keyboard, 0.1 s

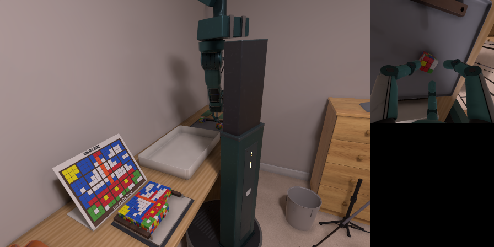R 253 583 1462, 21 98 -5, 67 -17 -73, 55, tips 0 -36 152, 31 18 153, -31 18 152. Base. Camera 1443, -3 38 93, 100 7 0

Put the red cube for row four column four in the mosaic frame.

> f13 w1 x1
